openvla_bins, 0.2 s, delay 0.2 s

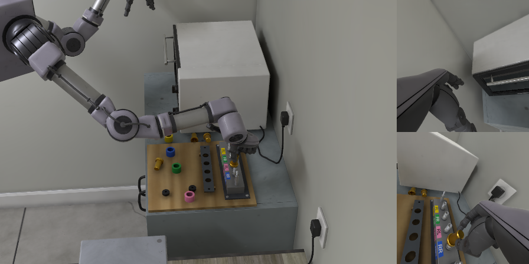R 128 79 1971, -11 76 65, 58 -48 66, 6, tips 14 31 124, 22 60 126, 5 44 65, -12 41 58, -27 39 53. L -236 -488 2390, 0 80 59, -82 34 -45, 96, tips 15 12 123, 26 -105 124, 5 -106 125, -16 -106 122, -40 -102 103. Base. Camera 1354, 0 -80 -59

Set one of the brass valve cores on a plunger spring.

127 129 127 124 138 114 0 128 128 128 128 128 128 128 128 128 128 128 128 128 128 128 128 128 128 128 128 128 255 128 128 128 128 128 128 128 128 128 128 128 128 128 128 128 128 128 128
